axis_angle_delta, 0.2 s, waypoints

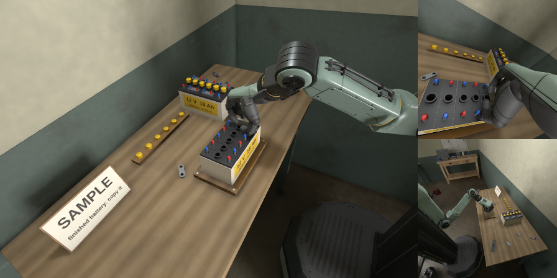R 493 125 94, 6 9 -99, 85 -52 0, 10, tips 22 35 129, 24 74 130, 8 53 82, -13 49 73. Base. Camera 279 571 539, 42 -58 -70, -85 -52 -9

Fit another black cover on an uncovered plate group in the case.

position: 0.0 -0.1 0.3; rotation: 0.36 0.52 -0.77 0.1; gripper: 1.3; thumb: 0.0 -0.1 0.0; index: -0.1 0.6 0.0; middle: 0.0 0.0 0.3; ring: 0.0 0.0 0.3
base: 0.0 0.0 0.0
